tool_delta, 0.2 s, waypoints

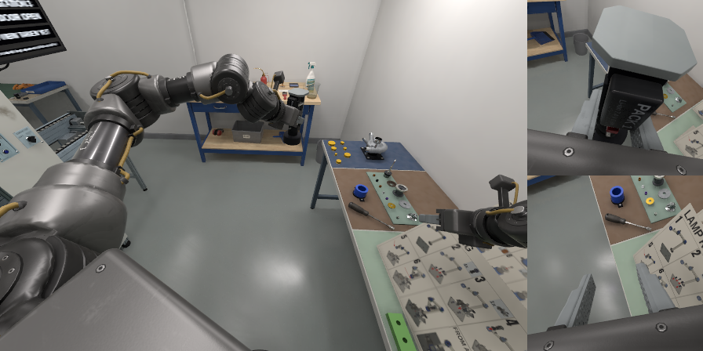R 440 408 288, 10 77 63, 99 0 -16, 50. L 103 280 596, 58 50 65, 74 1 -67, 32. Base. Camera 825, 0 66 75, 100 0 0

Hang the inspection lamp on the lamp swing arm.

R502500503500500500500 L501499502500500500468 B463500486
